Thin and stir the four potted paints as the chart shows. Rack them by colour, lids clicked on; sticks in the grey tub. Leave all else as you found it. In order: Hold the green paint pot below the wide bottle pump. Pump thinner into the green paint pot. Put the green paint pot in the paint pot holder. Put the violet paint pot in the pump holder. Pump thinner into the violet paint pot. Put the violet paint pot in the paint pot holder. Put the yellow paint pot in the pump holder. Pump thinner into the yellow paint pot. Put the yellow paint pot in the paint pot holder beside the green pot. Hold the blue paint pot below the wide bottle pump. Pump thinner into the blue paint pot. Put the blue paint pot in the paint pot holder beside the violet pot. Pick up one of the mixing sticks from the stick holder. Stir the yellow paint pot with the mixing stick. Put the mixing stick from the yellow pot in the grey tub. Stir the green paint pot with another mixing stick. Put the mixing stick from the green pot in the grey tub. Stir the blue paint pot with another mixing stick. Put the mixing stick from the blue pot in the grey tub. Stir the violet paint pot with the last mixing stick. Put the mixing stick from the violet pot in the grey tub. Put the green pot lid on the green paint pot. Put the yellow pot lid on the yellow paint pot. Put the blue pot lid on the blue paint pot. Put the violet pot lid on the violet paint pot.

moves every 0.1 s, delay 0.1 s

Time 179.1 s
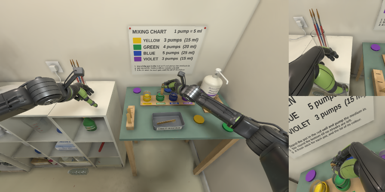C543 R530613397426553541549502587000t515541624i524552625m505553625r490543556l478542551e597587292 L440595349540589523550500414080t515501624i524406625m506406625r490460566l479461560e373557267 E500543

R490498484
R499498481
R511499490
R516500503
R511499513e499490507
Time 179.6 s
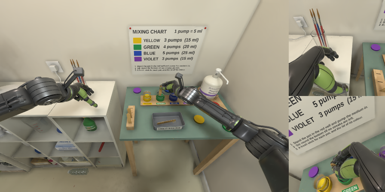C543 R527612392426553541550502587000t515541624i524552625m505553625r490543556l478542551e598590290 L440595349540589523550500414080t515501624i524406625m506406625r490460566l479461560e373557267 E500543

R501499516e492491512
R491498508
R486498497
R494493491
R504486492
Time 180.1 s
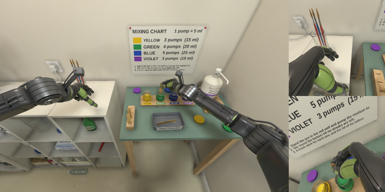C543 R527612396426553541549502587000t515541624i524552625m505553625r490543556l478542551e596588292 L440595349540589523550500414080t515501624i524406625m506406625r490460566l479461560e373557266 E500543

R508477496
R505469501
R503469503
R502475503
R502486501e501489505
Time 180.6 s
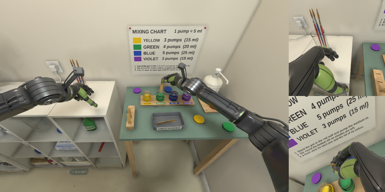C543 R528601396426553541550502587000t515541624i524552625m505553625r490543556l478542551e599583293 L440595349540589523550500414080t515501624i524406625m506406625r490460566l479461560e373557267 E500543

hold
hold
R500499499
hold
R500497497500499498500
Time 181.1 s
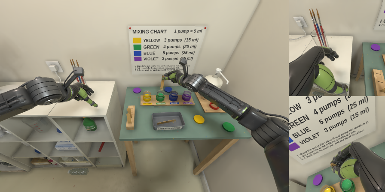C543 R529598396426553541550502587000t515541624i524552625m505553625r490543556l478542551e600580294 L440595349540589523550500414080t515501624i524406625m506406625r490460566l479461560e373557267 E500543

R500495494499499495500
R499494486499498491500
R498496478498497488500
R497499471497496485500
R496501467497496483500
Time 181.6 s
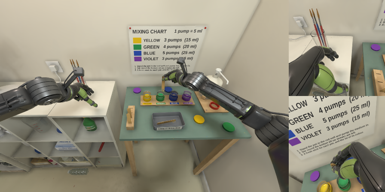C543 R529596391432563538547498588000t515541624i524552625m505553625r490543556l478542551e602577294 L440595349540589523550500414080t515501624i524406625m506406625r490460566l479461560e373557266 E500543

R495503464497495482500
R495505463497495482500e506489499
R495507462497495482500e503489501
R495507463497496482500t501513495m501495497
R494508463496496482500
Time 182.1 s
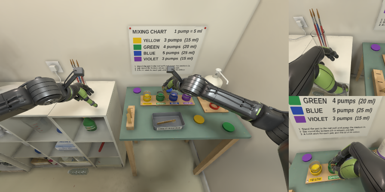C543 R527600372453583530538488592000t515540624i524552625m505553625r490543556l478542551e605572293 L440595349540589523550500414080t515501624i524406625m506406625r490460566l479461560e373557267 E500543

R493510463496495482500
R493514465496495482500
R492517468497496482500e487498511
R492522475497496482500
R494527482496495482500
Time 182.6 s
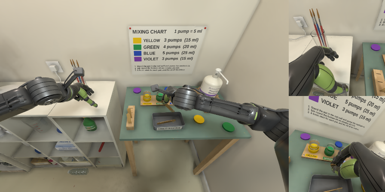C543 R525607354481596523526483595000t515541624i524552625m507553625r490543556l478542551e602571296 L440595349540589523550500414080t515501624i524406625m506406625r490460566l479461560e373557267 E500543

R495531489496495482500
R496534493497496482500
R497533495497496483500e478508510
R498529496497497486500e481506508
R499521498498498490500e485504506
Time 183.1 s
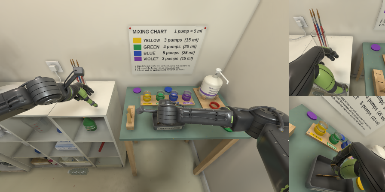C543 R523624348512598516512482598000t515541624i524552625m507553625r490543556l478542551e591575302 L440595349540589523550500414080t515501624i524406625m506406625r490460566l479461560e373557267 E500543

R500513499499498494500
R501505499500499497500
hold
hold
hold
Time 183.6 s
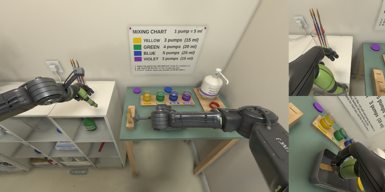C543 R523630347522596515508483598000t515541624i524552625m507553624r490543556l478542551e587576303 L440595349540589523550500414080t515501624i524406625m506406625r490460566l479461560e373557267 E500543

R501498499t501507498i499496499m499497499
R501497499t501500500i500499500m500499500
R501496499t500498500i500502500m500502500
R501495499t500496500i500504500m501504500
R501489499t500492500i500509499m500510500r500499502l500499501
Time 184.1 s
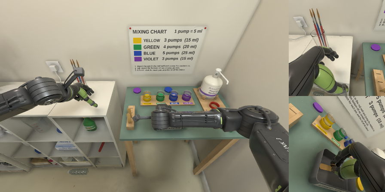C543 R523630347522596515508483598000t515539625i524553626m507554625r490543556l478542551e587576303 L440595349540589523550500414080t515501624i524406625m506406625r490460566l479461560e373557267 E500543

R500483499t500492500i500510500m500508501r500497503l500500503
R499486500500500502500i500507500r500498506l500499503
R497493500500499505500t500498500r500499504l501498506
R494494500499499510500
R492493499499498513500i499500500r500500502l500500503
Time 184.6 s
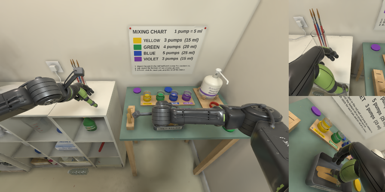C543 R522624348519597515508483598017t515531624i524563625m507563626r490540561l478540555e588574303 L440595349540589523550500414080t515501624i524406625m506406625r490460566l479461560e373557267 E500543

R490492500499498516500r500500502l500500502
R488492500499497518500r500500502e514502492
R487491500499497519500r500500502e513502492
R487490501499498519500r500500502e512505491
R487491500499498519500r500500502e511506491
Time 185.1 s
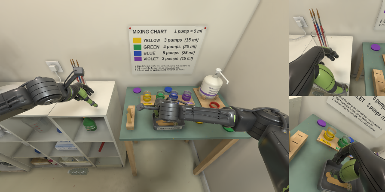C543 R515621348490599513508488599018t515530625i523563625m507563626r490540564l478539559e594575300 L440595349540589523550500414080t515501624i524406625m506406625r490460566l479461560e373557267 E500543

R487491500499497519500
R487492500499497519500
R487492501499497519500
R487492501499497519500
R487492501499498518500
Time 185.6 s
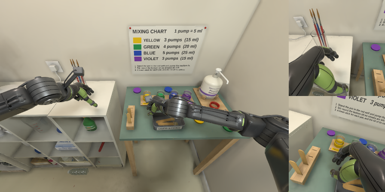C543 R506616348456589509506493600018t515530625i523563625m507563626r490540566l478539559e599579295 L440594349540589523550500414080t515501624i524406625m506406625r490460566l479461560e373557267 E500543

R487492501499498518500
R487493500499497519500
R487493500498497519500e502509493
R487493501498498519500e500509494
R488493501499498517500
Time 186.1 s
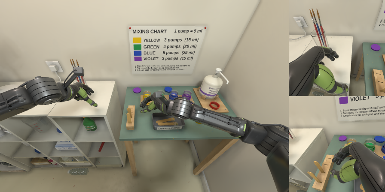C543 R497612349428569503502498600018t515530625i523563625m507563626r490540566l478539559e601585290 L440594349540589523550500414080t515501624i524406625m506406625r490460566l479461560e373557267 E500543

R489494500500498515500
R493495500500499511500
R496497499500499507500
R498498499
R499499499500500501500
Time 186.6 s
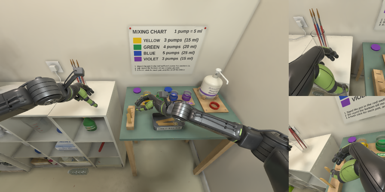C543 R491609349414551500499500600018t515530625i523563625m507563626r490540566l478539559e600590288 L440595349540589523550500414080t515501624i524406625m506406625r490460566l479461560e373557267 E500543

hold
R501499499
R500500499
R496503498
R490507498
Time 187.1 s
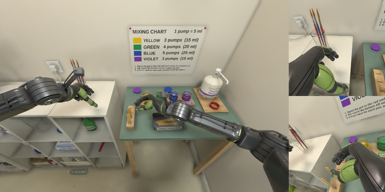C543 R491609349413550500499500600018t515530625i523563625m507563626r490540566l478539559e600590288 L440595349540589523550500414080t515501624i524406625m506406625r490460566l479461560e373557267 E500543

R485512499
R482515499
R484513499
R488509499
R494504499
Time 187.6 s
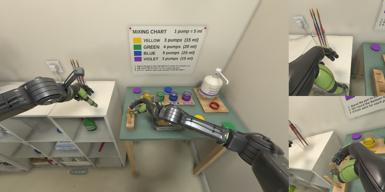C543 R483616349413550499499500600018t515530625i523563625m507563626r490540566l478539559e593597289 L440595349540589523550500414080t515501624i524406625m506406625r490460566l479461560e373557267 E500543

hold
hold
hold
hold
Rt500506500i500495500m500494500
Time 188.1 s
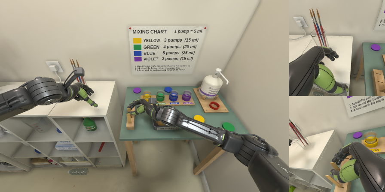C543 R481617349413550500499500600018t515530625i523563625m507563626r490540566l478539559e591598289 L440595349540589523550500414080t515501624i524406625m506406625r490460566l479461560e373557267 E500543

hold
Rt500506500i500495500m500494500
Rt500505500i500495500m500494500
Rt500505500i500495500m500494500
Rt500505500i500494500m499494500
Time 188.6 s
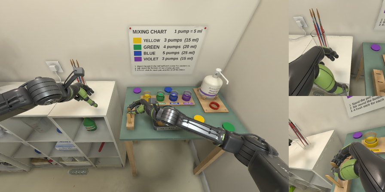C543 R481617349413550500499500600004t515537625i523557626m507556626r490540566l478539559e591598289 L440595349540589523550500414080t515501624i524406625m506406625r490460566l479461560e373557267 E500543

Rt500502499i500499499m499498499
Rt501508497i499498498m499496497r500500499l501500499
R501498498t501513495i499496498m500494496r500500497l501500497
R501493499t502514495i499495498m500493496
R501485499i499494498m499492496r500500497
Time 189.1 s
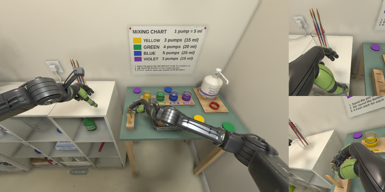C543 R481617349413550500499500600000t515541624i523553625m506553626r490540565l479539558e591598289 L440595349540589523550500414080t515501624i524406625m506406625r490460566l479461560e373557267 E500543

R501474499t501513495r500500497l501501498
R501468499l501501498e504482511
R505472500500501500500r500500497l500500498
R512483501499503500500l500500498
R526488505500506500500r500501497l500500498
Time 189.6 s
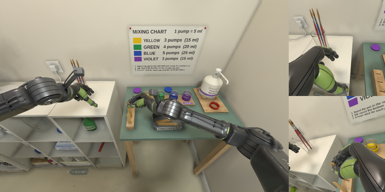C543 R482605349414550500500500600000t515541624i523553625m506553625r490540560l479540554e593592292 L440595349540589523550500414080t515501624i524406625m506406625r490460566l479461560e373557267 E500543

R538489509500509500500
R548489512500511500500r500501498l500501498
R551490514500511500500e528488484
R552492519500511500500e526486485
R550492523500511500500r500501499l500501499e520488487
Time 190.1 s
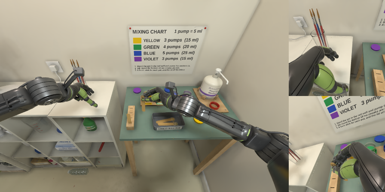C543 R502600356415550514517500599000t515541624i523553625m506553625r490541557l478541551e604588285 L440595349540589523550500414080t515501624i524406625m506406625r490460566l479461560e373557267 E500543

R548493527500512500500e516489490
R544493529500512500500
R542493533500511500500r499502499
R541493535500511500500
R540494537500512500500
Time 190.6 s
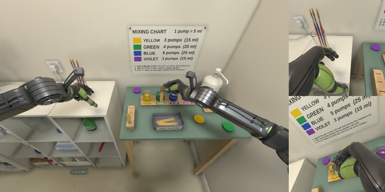C543 R526596372420550532537501593000t515541624i523553625m506553625r490542556l478542551e612582281 L440595349540589523550500414080t515501624i524406625m506406625r490460566l479461560e373557267 E500543

R539496537500512500500
R536499534500512500500e494497509
R531502530500511499500e493499509
R521506520501509499500e493503506
R511508510501506500500
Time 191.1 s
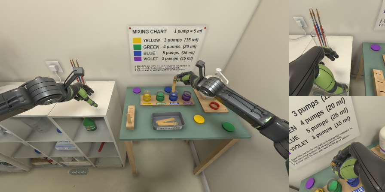C543 R546595392428551547555501583000t515541624i523553625m506553625r490543555l478542550e610580284 L440595349540589523550500414080t515501624i524406625m506406625r490460566l479461560e373557267 E500543

R504505503500503500500
hold
hold
R500499498
hold
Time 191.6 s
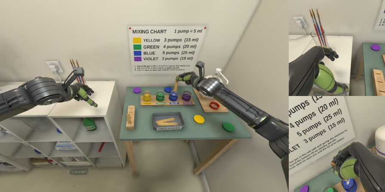C543 R549598395431551551560501580000t515541624i523553625m506553625r490543555l478542550e609582285 L440595349540589523550500414080t515501624i524406625m506406625r490460566l479461560e373557267 E500543

hold
R501499497504501501500
R502500495508501501500
R502505495507500501500
R502511497505500501500
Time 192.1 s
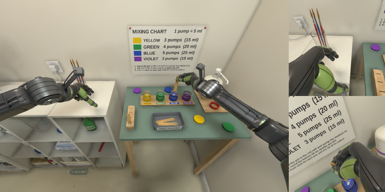C543 R550598394431548555561497580000t515541624i523553625m506553625r490543555l478542550e609584283 L440595349540589523550500414080t515501624i524406625m506406625r490460566l479461560e373557267 E500543

R501521498504500501500
R501528497503500501500t500513495
R501528498502500501500
R501524499
R504514504
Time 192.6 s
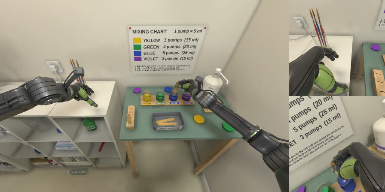C543 R550609393430543557560492580000t515541624i523553625m506553625r490543555l478542550e606593279 L440595349540589523550500414080t515501624i524406625m506406625r490460566l479461560e373557267 E500543

R507504509
R498498505
R487499496e495503502
R488499486e500505495
R497499482e506504489
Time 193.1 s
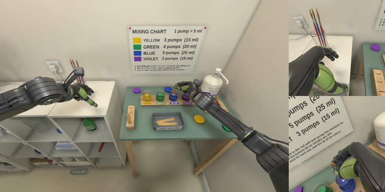C543 R549613395430542557560492580000t514541624i523553625m506553625r490543555l478542550e604595280 L440595349540589523550500414080t515501624i524406625m506406625r490460566l479461560e373557267 E500543

R509499489e508499492
R516498500e507494499
R513499511e500493507
R503499516e493495513
R491498510e490500511
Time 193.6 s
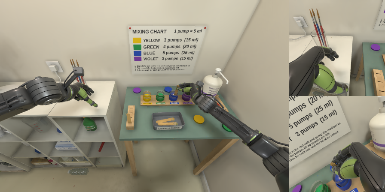C543 R552613393430542557560492579000t515541624i523553625m506553625r490543555l478542550e606595278 L439595349540589523550500414080t515501624i524406625m506406625r490460566l479461560e373557267 E500543

R485499498e492506503
R488498486e499507494
R497498481e506505489
R509499489e508499492
R516499500e506494498
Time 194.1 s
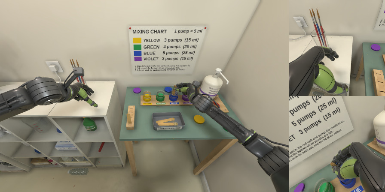C543 R548613391430543557560492579000t514541624i523553625m506553625r490543555l478542550e605596277 L440595349540589523550500414080t515501624i524406625m506406625r490460566l479461560e373557267 E500543

R513499512e500493507
R504500516e493495513
R491499509e491500510
R485498497e492506503
R488499486e498508495
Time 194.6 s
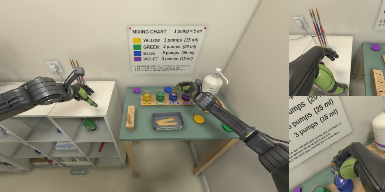C543 R551613396430543557560492580000t514541624i523553625m506553625r490543555l478542550e604594280 L440595349540589523550500414080t515501624i524406625m506406625r490460566l479461560e373557267 E500543

R497498482e505505490
R509498489e508499492
R516499501e506494499
R512500512e500492507
R503500516
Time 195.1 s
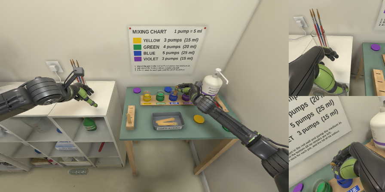C543 R551613392430542557560492579000t514541624i523553625m506553625r490543555l478542550e607595277 L440595349540589523550500414080t515501624i524406625m506406625r490460566l479461560e373557267 E500543

R492499509
R485498497
R488498486
R497498481
R510499489
